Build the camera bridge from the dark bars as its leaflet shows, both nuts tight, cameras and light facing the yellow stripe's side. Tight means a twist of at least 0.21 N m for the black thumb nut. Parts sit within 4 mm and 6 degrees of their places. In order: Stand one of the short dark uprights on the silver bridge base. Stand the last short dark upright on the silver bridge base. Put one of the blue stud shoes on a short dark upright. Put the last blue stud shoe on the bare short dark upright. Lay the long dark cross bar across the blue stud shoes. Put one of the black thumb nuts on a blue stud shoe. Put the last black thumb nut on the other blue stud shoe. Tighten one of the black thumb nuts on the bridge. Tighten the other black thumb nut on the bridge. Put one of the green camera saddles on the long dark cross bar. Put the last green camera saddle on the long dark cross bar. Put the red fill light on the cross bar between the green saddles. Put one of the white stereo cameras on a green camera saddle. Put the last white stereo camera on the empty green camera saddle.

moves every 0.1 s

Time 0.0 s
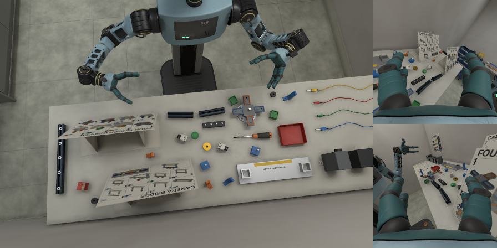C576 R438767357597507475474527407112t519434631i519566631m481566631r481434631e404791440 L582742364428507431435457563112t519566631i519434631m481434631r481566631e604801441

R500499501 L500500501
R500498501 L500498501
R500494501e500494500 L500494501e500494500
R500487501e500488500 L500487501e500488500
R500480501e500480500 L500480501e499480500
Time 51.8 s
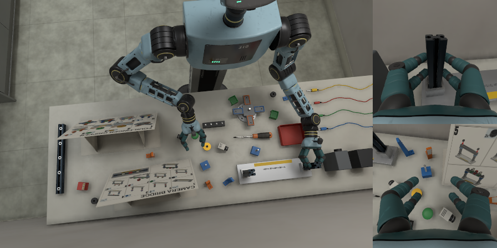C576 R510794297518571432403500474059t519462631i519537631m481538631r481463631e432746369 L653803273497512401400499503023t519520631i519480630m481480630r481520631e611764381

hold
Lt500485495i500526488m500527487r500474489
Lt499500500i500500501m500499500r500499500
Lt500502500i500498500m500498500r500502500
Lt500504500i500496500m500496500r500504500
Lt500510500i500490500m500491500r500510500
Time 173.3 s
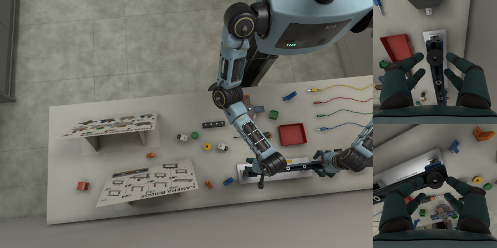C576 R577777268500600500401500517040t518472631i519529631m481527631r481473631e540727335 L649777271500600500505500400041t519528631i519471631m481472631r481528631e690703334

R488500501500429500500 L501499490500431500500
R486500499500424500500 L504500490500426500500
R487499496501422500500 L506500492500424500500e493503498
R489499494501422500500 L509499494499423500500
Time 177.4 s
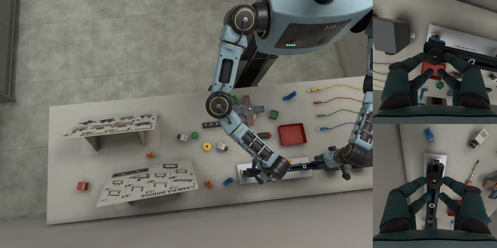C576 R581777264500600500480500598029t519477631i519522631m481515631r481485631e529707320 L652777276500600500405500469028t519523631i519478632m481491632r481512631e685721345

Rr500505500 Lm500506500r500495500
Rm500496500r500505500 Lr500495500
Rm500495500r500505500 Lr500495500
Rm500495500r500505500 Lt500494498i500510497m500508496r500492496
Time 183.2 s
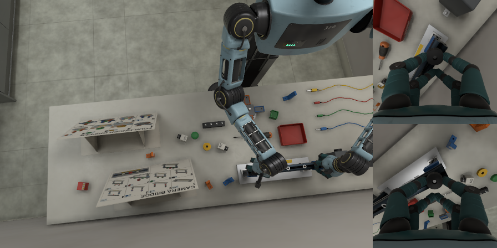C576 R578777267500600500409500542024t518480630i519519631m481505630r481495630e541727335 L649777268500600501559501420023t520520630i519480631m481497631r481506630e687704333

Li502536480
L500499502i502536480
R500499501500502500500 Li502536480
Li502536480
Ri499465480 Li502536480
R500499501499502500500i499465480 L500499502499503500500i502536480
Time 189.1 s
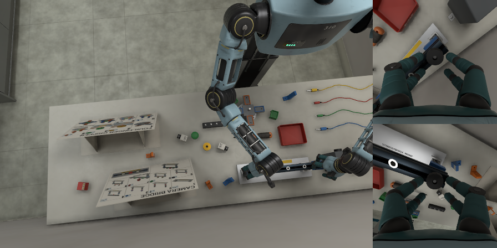C576 R574777267500600500412500452041t518472631i519528631m481528631r481472631e532724332 L650777268499600500578501438040t519528631i519472631m481472631r481528631e687704333

hold
hold
Rt500505500i500495500m500495500r500505500 Lt500495500i500505500m500506500r500495500
hold
R500499502t500505500r500505500 Lt500495500i500505500r500495500
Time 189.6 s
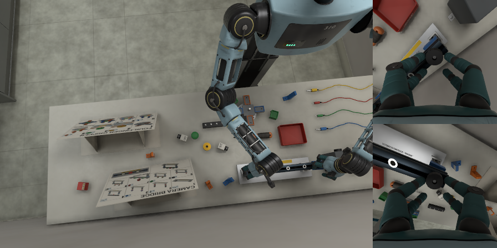C576 R574777267500600500412500452033t518476631i519525631m481524631r481476631e532724332 L650777268499600500578501438033t519524631i519475631m481477631r481524631e687704333

Rt500505500i500496500m500496500r500505500 Lt500495500i500505500m500506500r500495500
Rt500505500i500496500m500496500r500505500 Lt500495500i500505500m500506500r500495500
Rt500505500i500496500m500496500r500505500 Lt500495500i500502500m500506500r500495500
Rt500499500i500501500m500496500r500505500 Lt500500499i500500499m500506500r500495500
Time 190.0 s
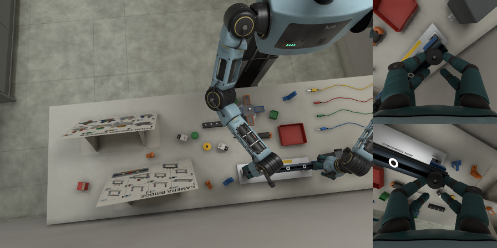C576 R574777267500600500412500452028t518479632i519523631m481520631r481481631e532724332 L651777268499600500578501438027t519521632i519477632m481483631r481519631e687704333

Rm500496500r500505500 Lm500506500r500495500
Rm500496500r500505500 Lt500501500m500506500r500495500
Rm500496500r500505500 Lm500506500r500495500
Rm500496500r500505500 Li500499500m500506500r500495500
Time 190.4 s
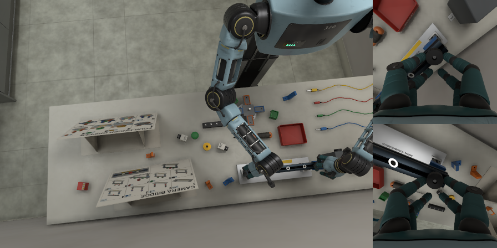C576 R574777267500600500412500452030t518477631i519524631m481516631r481487631e532724332 L650777268499600500578501438029t519522631i519476631m481490631r481513631e687704333

Rm500496500r500505500 Lm500506500r500495500
Rm500501500r500505500 Lm500505500r500495500
Rr500505500 Lr500495500
Rr500505500 Lr500495500
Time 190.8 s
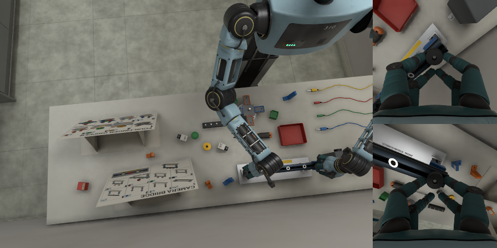C576 R574777267500600500412500452030t518477631i519524631m481515631r481492631e532724332 L650777268499600500578501438030t519522632i519476631m481494632r481508632e687704333

Rt500507498i500491498m500491497r500508496 Lt500487495i500517495m500518490r500483491
Rt500520492i500472488m500472486r500524484 Lt500475489i500535484m500533476r500468478
Rt500530485i500458475m500460472r500535470 Lt500468482i500545471m500542461r500460463
Rt500531483i500456470m500462469r500535468 Lm500541462r500461464
Ri500456471
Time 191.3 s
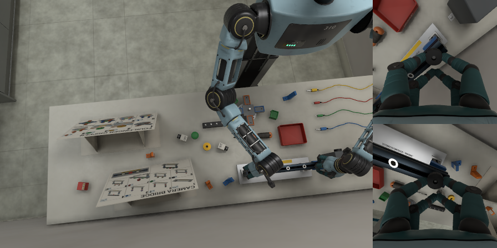C576 R574777267500600500412500453023t518481630i519521630m481508629r481499628e532724332 L651777268499600500578501438023t519518629i519478630m481496631r481505630e687704333

Rm500463470r500534469 Lt500471484i500544471r500461465
hold
R499499502500500499500
R500499502500505499500 L499499502500505499500
R501499502499511499500 L498499503500511499500
R502499502499516500500 L498499503500516499500
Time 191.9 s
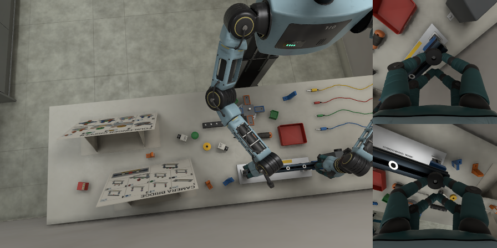C576 R574777268500600500409500459023t518481630i519520630m481508629r481499628e533724332 L650777268499600501574501433023t519518629i519479630m481496631r481505630e687704333

R502499502500517500500 L498498503499517500500
R501499502500513500500 L498498503499513500500
hold
hold
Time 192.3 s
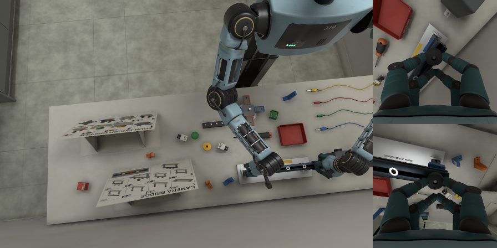C576 R575777268500600500404500470023t517481629i519520630m481508629r481499628e534725333 L650777268499600500565500424022t520518629i519479630m481496631r481505630e688704333

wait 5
L499498502
hold
hold
R501499502500508500500 L498498503500508500500
R502499502500514500500 L498498504500514500500
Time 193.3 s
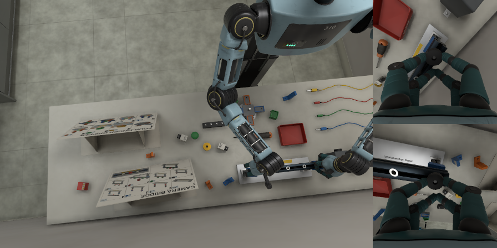C576 R575777268500600500404500474022t517482629i519520630m481508629r481499628e534725333 L650777268499600500562501422022t520518629i519479630m481496631r481505630e688704333

R502499502500514500500 L498498504500514500500
Rt502529485i499456470
hold
hold
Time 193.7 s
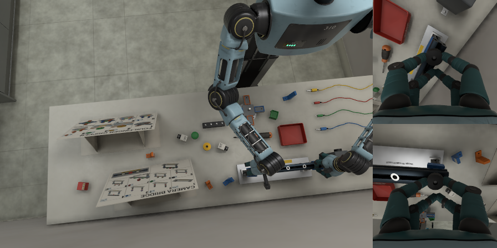C576 R576777268500600500402500483022t517482629i519520630m481508629r481499628e535726333 L650777269499600500555501416022t520518629i519479630m481496631r481505630e688704333

Lt498471485i501544470
Ri499456470
R499499502500503499500i499456470 L499498502500502499500
R500499502500509499500i499456470 L498498503500507499500
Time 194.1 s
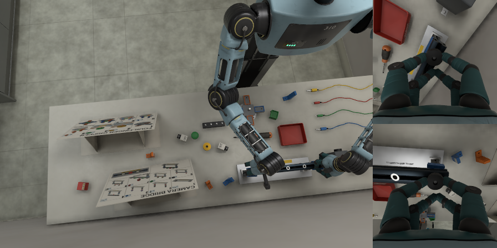C576 R576777268500600500401500484022t518482629i519520630m481508629r481499628e535726334 L650777269499600500554501416022t520518630i519479630m481496631r481505630e688704333

R501499502500515500500i499456470 L498498503500513500500
R501499502500514500500i499456470 L498498504500518500500
Ri499456470 L498498504500520500500
Ri499456470 L498498504500515500500i501544470
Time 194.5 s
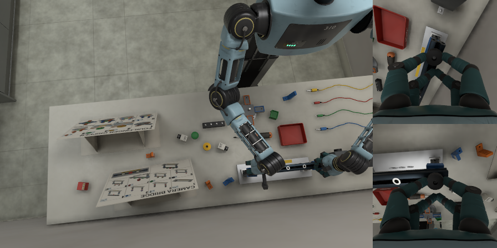C576 R576777268500600500400500495023t518482629i519520630m481508629r481499628e536726334 L649777269499600500539501408022t520518630i519479630m481496631r481505630e688704333

Ri499456470 Li501544470
Ri498456470 Li501544470
Ri498456470 Li502544470
Ri498456470 Li502544470
Ri498456470 Li502544470
Ri498456469 Lt498471485i502544470
Ri498456469 Li502544469
Ri498456469 Li502544469
Ri498456469 Li502544469
Ri498456469 Li502544469
Rt501523490i498463478m500468478r500529477 Lt499476489i502538478m500535472r500467474
Rt500509497i499484494m500487493r500512493 Lt499491497i501516494m500515492r500486492
Rt500499500i500501500m500501500r500499500 Lt500501500i500499500m500499500r500501500
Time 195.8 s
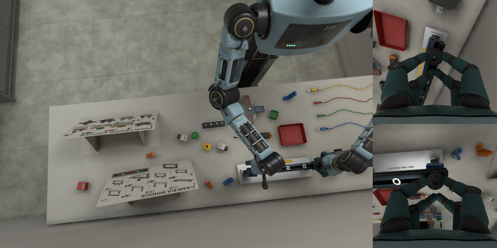C576 R576777268500600500400500496023t517481630i519520630m481508629r481499628e536726334 L649777270499600500536501407023t520518630i519479630m481496631r481506630e688704333

Rt500497500i500503500m500503500r500497500 Lt500503500i500497500m500497500r500503500
R500499501t501496500i500505500m500504500r500496500 Lt500504500i500495500m500495500r500504500
R500499501t501484500i500516500m500520501r500474502 Lt499516500i500484500m500475500r500523500
Rt501482501i500516501m500521502r500472503 Lt499529500i500476501m500466500r500532501
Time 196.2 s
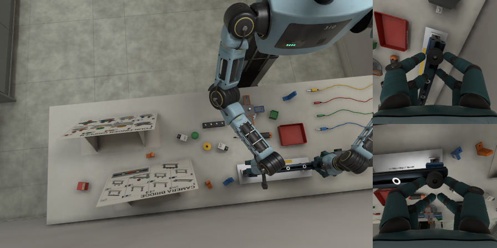C576 R576777268500600500400500497036t518474630i519527630m481515629r481491629e537726334 L649777270499600500534501406036t520525630i519473630m481488631r481513631e688704333

Rt501490501i500509501m500519502r500475502 Lt499521500i500483500r500529500
Rt500499500i500501500 Lt499507500i500493500
Rt500503500m500505500 Lt499497500m500492499
Rr500497500
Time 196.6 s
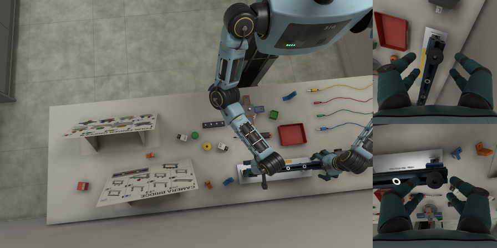C576 R576777268500600500400500497054t518465631i519535631m481533631r481467631e537726334 L649777270499600501534501406070t519544631i519457631m481460631r481540631e688704333

hold
Rm500501500
R499496501r500499500 L500494501
R499491501 L500486502
